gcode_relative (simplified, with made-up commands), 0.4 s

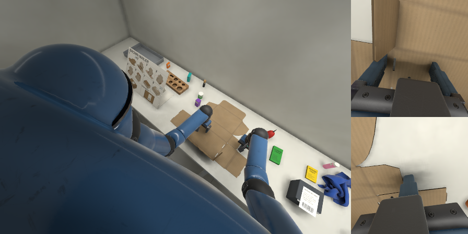R 566 -103 14, 0 0 -100, -4 -100 0, 0. L 518 187 16, 9 0 -100, -4 -100 0, 91. Base. Camera 74 43 890, 37 33 -87, 66 -75 0

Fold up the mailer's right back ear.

T1 G91 G1 X0.8 Y11.4 Z4.6
T2 G91 G1 X0.0 Y0.0 Z0.0 A0.0 B0.0 C0.0 S92.2
M100 (base) -0.1 -0.2 -0.1
